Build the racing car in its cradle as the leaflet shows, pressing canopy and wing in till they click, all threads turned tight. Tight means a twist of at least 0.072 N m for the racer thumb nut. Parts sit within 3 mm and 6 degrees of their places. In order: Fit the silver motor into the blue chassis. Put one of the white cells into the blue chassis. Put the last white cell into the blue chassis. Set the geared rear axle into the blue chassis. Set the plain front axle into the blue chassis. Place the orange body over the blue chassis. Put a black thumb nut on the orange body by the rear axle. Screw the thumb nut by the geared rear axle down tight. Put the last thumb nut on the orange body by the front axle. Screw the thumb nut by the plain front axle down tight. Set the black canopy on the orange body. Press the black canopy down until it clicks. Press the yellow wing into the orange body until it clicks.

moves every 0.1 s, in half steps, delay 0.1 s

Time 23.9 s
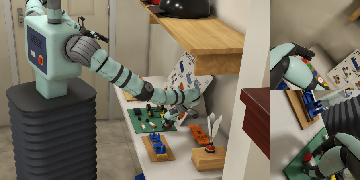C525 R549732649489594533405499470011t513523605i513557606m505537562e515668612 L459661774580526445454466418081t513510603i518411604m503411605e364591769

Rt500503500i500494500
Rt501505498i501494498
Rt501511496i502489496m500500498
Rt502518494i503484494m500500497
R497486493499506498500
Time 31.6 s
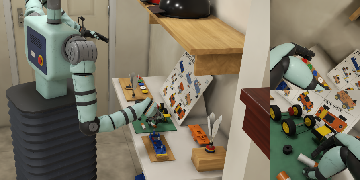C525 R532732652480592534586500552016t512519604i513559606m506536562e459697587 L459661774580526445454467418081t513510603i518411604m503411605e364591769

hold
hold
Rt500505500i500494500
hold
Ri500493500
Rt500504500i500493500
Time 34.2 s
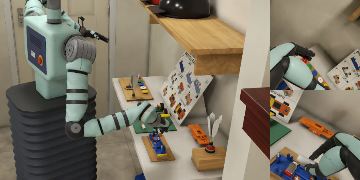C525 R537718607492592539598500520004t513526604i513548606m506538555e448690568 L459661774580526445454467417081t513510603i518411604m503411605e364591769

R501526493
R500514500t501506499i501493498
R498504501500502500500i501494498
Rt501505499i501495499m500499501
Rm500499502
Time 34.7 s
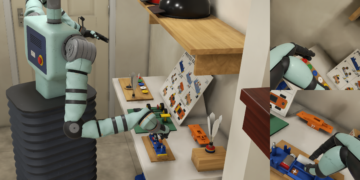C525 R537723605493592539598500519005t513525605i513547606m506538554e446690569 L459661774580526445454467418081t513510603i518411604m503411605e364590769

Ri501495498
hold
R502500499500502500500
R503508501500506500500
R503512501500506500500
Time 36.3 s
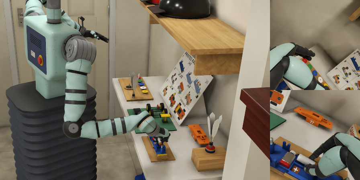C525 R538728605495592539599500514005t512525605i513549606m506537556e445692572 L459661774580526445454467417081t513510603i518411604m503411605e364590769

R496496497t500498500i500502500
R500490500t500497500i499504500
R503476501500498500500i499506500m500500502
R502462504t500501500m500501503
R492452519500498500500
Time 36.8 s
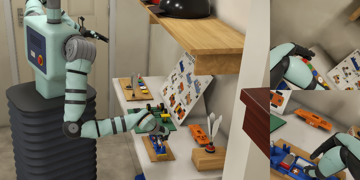C525 R537724606494592539599500514011t512521605i513553606m506537557e445691571 L459661774580526445454467418081t513510603i518411604m503411605e364590769

R479450539500496500500m499500502e494504507
R465466563500496500500m499500502
R455484583500494500500
R451494589500492500500m500500502e479512530
R451500587500494500500e482506517
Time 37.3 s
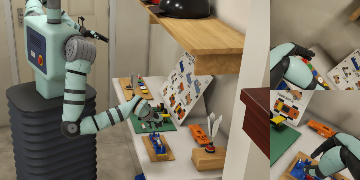C525 R529716622493592538598500518010t512523605i513555606m505537561e443693575 L459661774580526445454467417081t513510603i518411604m503411605e364590769

R455510579500494500500e489500505
R465520565m500499501e497496495
R477528540501496502500e504494485
R490528516e501496488
R496518502
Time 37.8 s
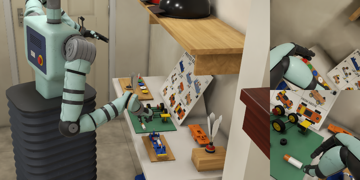C525 R520721639491592537598500522010t512523605i513555606m505536562e440693577 L459661774580526445454467418081t513510603i518411604m503411605e364590769

hold
hold
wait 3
R502498499
hold
hold
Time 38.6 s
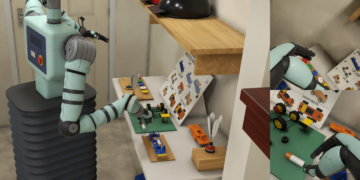C525 R520723639491592538597500522010t512523605i513555606m505536562e440693576 L459661774580526445454467418081t513510603i518411604m503411605e364590769

hold
R501504515t500496500i500504500
R500514533502500499500
R499524540e510508517
R499530536e518504505
R499528521e512502501
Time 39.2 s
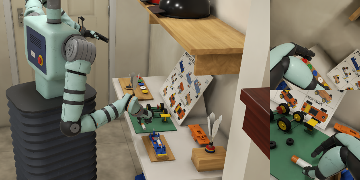C525 R520726645491592538597500522015t512520605i513559606m505536563e441694580 L459661774580526445454467417081t513510603i518411604m503411605e364590769

R501520506e503502501
R500512500
R499506498
hold
hold
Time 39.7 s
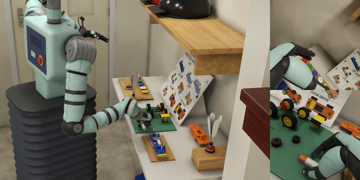C525 R520732648491592538597500522016t512519605i513559606m505536563e443695580 L459661774580526445454467418081t513510603i518411604m503411605e364591769

Rt500505500i500495500
Rt500507500i500492500
Rt500507500
Rt500506499i501492499
Rt500506500i501492500
Rt500502500i500495500
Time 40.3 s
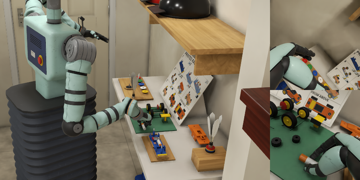C525 R520732648491592538597500522005t513526605i513551606m505536562e443695580 L459661774580526445454467418081t513510603i518411604m503411605e364591769

Rt501504499i501494498m500500499
Rt501507497i502492496m500500497
R499496498t501509497i501495497
R499480498m500500497
R502460495t501507498m500500497
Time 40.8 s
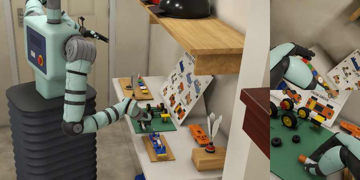C525 R520732648491592538597500522003t513527605i514549606m505536560e443695580 L459661774580526445454467418081t513510603i518411604m503411605e364591769

R507448477504500498500
R513448452505500497500
R520456426508502498500m500500497
R526466410510502498500
R527472403509502496500
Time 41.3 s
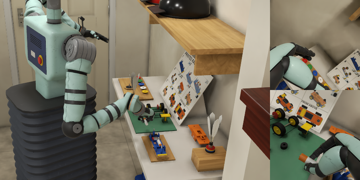C525 R522720639493591541598498521003t513527604i513549606m505536557e444691571 L459661774580526445454466418081t513510603i518411604m503411605e364591769

R529478402509504496500
R529482402510504498500e496450435
R526490406510502498500e497452446
R523510423509502496500e496464464
R517530443
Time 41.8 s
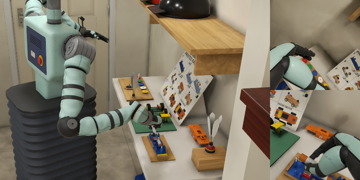C525 R530715612496587550598493519003t513527604i513549606m505536555e444677552 L459661774580526445454467418081t513510603i518411604m503411605e364591769

R509536467504502498500
R503530488
R500518500
hold
R498500501
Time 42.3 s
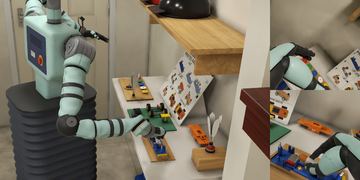C525 R533723605498585553598491518003t513527604i513549606m505536555e444676550 L459661774580526445454467417081t513510603i518411604m503411605e364590769

hold
hold
hold
R500502500496502500500
R498506501491504500500
R498508501
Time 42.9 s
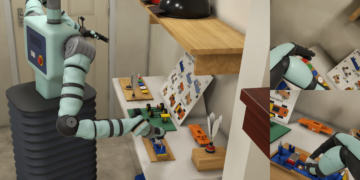C525 R533724605499586552598491517003t513527604i513549606m505536555e444676551 L459661774580526445454467417081t513510603i518411604m503411605e364590769

R498510501496502500500
R498510501
R500508500
R500504500
hold
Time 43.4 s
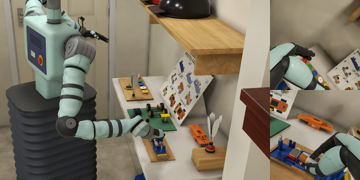C525 R532727605500588548598492516003t513527604i513549606m505536555e443678553 L459661774580526445454467417081t513510603i518411604m503411605e364590769

R499498498
hold
Rt500505499i501495498m500501499
Rt500502500i500498500m500501500
R500498500498502501500t500499500i500501500m500499500
Rt500499500i500501500m500499501
Rt500498500i500502500
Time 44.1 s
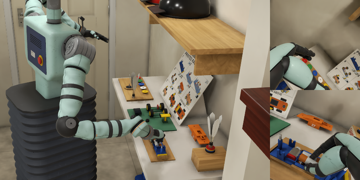C525 R532727605500588548599492515005t513526605i513550606m505537555e443678553 L459661774580526445454467417081t513510603i518411604m503411605e364590769

R500494500t500498500i499503500
R499490498t500497500i499504500
R498484492t500499500
R497476484502498499500i500502500m500501503
R495470471
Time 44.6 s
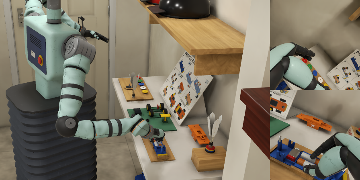C525 R532725604500588547599492515009t513523605i513554606m505536555e442678552 L459661774580526445454467417081t513510603i518411604m503411605e364590769

R495470461m500500503
R495476462500500500500m500500502
R495482471m500500502
R498488486m500500502
Rm500500502
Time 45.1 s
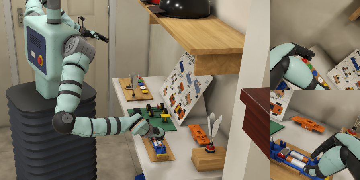C525 R531719596500588548598492516010t513524605i513555606m505537559e441670545 L459661774580526445454467417081t513510603i518411604m503411605e364590769

R500498500m500500502
Rm500500502
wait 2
Rt500498500i500503500m500500501
Rt500486502i500517500m499502508
Rt498466498i499537494m498523530
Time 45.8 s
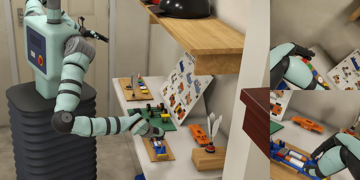C525 R531719595500588548598492516010t513523605i513556606m505536562e441669545 L459661774580526445454467417081t513510603i518411604m503411605e364590769

Rt500455490i501546487m497555533
Rt499461484i503537485m499568518
Rt501475485i505520488m500550500
Ri504508494m501524494
Rm500510495
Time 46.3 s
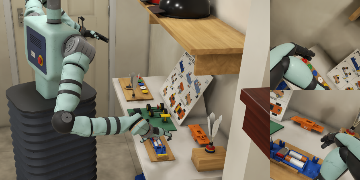C525 R531719595500588548598492516081t512475595i515607592m503600596e441669545 L459661774580526445454467417081t513510603i518411604m503411605e364590769

hold
R501494511t500506505i501495504m500496503
R502488528t500511509i500489509m500490509
R505486553498500501500t500505505i500499500m501500500e511530524
R506490579496500502500t500498498i500499500m500500501e519548540
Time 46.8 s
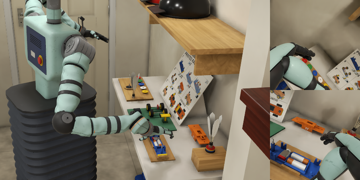C525 R531718598500588548598492516081t513474594i518605594m503605595e441670546 L459661774580526445454467417081t513510603i518411604m503411605e364590769

R507494599t500498499i500496503m500496503e528556551
R508494607499498503500i500497503m500495504e535558561
R509496608497498504500t500502501i500496503m500495503
R510496610t500503502i500497502
R510496610498498501500t500504502
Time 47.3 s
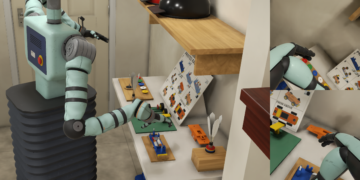C525 R533717624497589545598495517081t513475595i518601597m503601599e449685561 L459661774580526446454467417081t513510603i518411604m503411605e364591769

R507496609499498503500t500503502
R507498609497500504500t500501500i500498501m500499501
R509498608t500503502i500496502m500497501
R509496608498498501500t500501501i501500500m500499500
R506496608498498501500t501500500i500502499
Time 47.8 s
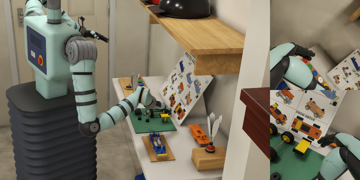C525 R536717655495590544598497517081t513479597i518597599m503599600e461696584 L459661774580526446455467417081t513510603i518411604m503411605e364591769

R507496603499498503500t500499500i500502499m500501500e548502573
R508496596499498503500m500501500e552494559
R505500577498500501500e549490543
R503502554e537490527
R503502530500500500500t500501500e522494518
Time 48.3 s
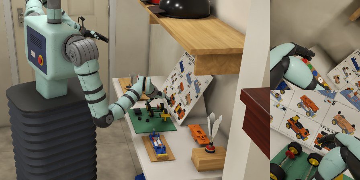C525 R538717682493591541598500519081t513479598i518598599m503599600e473697603 L459661774580526445455466418081t513510603i518411604m503411605e364590769

R501498511
hold
hold
hold
hold
R494506516e512496503
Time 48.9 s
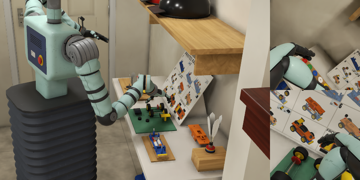C525 R539718687493591541598500519081t513480598i518598599m503599600e476696606 L459661774580526445454466418081t513510603i518411604m503411605e364591769

R491514533e521494508
R492526535501500502500e513496514
R492538530e503498516
R495532518
R497522504
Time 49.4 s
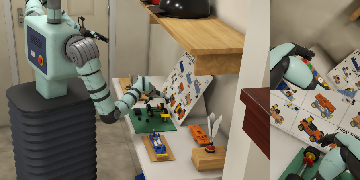C525 R537724694492591541598501519081t513480598i518598599m503599600e479695609 L459661774580526445454466418081t513510603i518411604m503411605e364591769

R498512496
R498506496
R499502498
hold
hold
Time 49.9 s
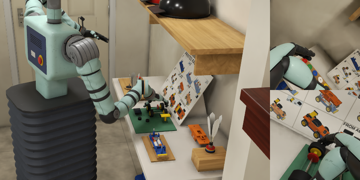C525 R537728695492591541598500519081t513480598i518598599m503599600e478695609 L459661774580526445454466418081t513510603i518411604m503411605e364591769

Rt500502501i500497502m500497502
Rt500504502i500495503m500495503
Ri500495503m500495503
Rt500503502i500494503m500495503
Ri500495503m500495503
Rt500498499i500500499m500495502
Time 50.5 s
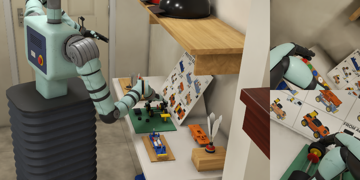C525 R537728695492591541598500519081t513484600i518594602m504594603e478695609 L459661774580526445454466418081t513510603i518411604m503411605e364591769

Rt500497498m500494501
Rm500494500
Rm500495500
Rm500495500
Rt500502501i500497501m500499500
